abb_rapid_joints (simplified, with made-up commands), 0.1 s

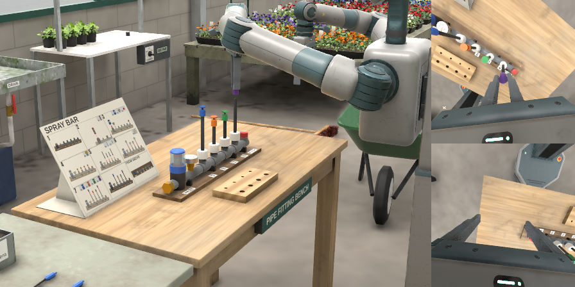R joints 106 68 -88 121 -76 102 -126, 473 -380 269, 0 0 -100, 0 100 0, 128. L joints 106 0 -93 69 106 -92 -73, 635 -101 281, 0 -1 -100, 61 -79 0, 23. Torso joints 685. Base. Camera -354 2110 842, 41 -86 -31, -90 -44 0
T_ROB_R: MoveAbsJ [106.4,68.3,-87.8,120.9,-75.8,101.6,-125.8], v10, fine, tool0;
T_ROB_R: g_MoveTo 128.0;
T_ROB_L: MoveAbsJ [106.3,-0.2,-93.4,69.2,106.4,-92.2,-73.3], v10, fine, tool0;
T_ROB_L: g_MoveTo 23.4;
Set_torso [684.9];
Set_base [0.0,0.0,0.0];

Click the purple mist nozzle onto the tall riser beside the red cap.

T_ROB_L: MoveAbsJ [105.3,-0.1,-93.8,69.8,105.7,-91.4,-72.9], v50, fine, tool0;
T_ROB_L: g_MoveTo 0.0;
Set_base [-0.1,0.0,0.0];
